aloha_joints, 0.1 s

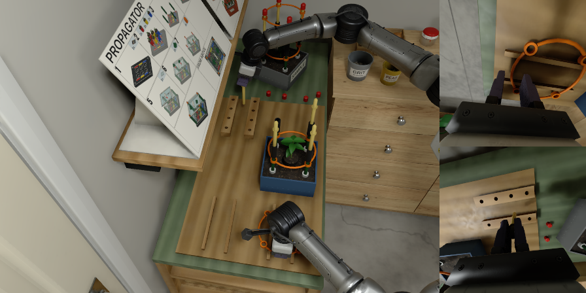R joints 105 57 -109 71 92 -74 29, 632 -504 181, 26 -8 -96, -26 -97 1, 10. L joints 79 25 -85 83 80 -90 43, 586 103 63, 0 0 -100, -26 -97 0, 30. Torso joints 252. Base. Camera 726 545 1093, 1 -63 -77, -100 7 -7
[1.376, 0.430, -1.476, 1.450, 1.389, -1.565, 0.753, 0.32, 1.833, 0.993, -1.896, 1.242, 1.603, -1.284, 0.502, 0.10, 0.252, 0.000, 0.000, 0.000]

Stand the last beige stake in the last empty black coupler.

[1.377, 0.430, -1.475, 1.451, 1.390, -1.566, 0.754, 0.32, 1.899, 1.026, -1.917, 1.438, 1.582, -1.323, 0.661, 0.00, 0.251, 0.000, 0.000, 0.000]
